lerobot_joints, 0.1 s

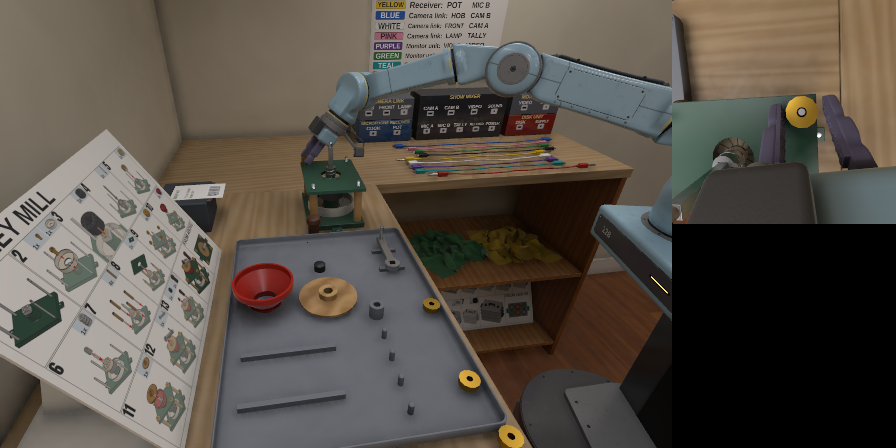R joints 20 71 12 38 4 50 -63, 855 -165 118, 57 22 -79, 36 -93 0, 34. Torso joints 581. Camera 710 713 451, 8 -86 -50, -100 -9 0
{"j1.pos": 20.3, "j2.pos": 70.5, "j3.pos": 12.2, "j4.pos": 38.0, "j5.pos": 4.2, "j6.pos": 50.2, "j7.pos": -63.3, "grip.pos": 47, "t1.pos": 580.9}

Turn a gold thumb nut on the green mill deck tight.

{"j1.pos": 21.5, "j2.pos": 72.1, "j3.pos": 14.4, "j4.pos": 34.7, "j5.pos": 3.1, "j6.pos": 55.1, "j7.pos": -69.5, "grip.pos": 29, "t1.pos": 581.0}
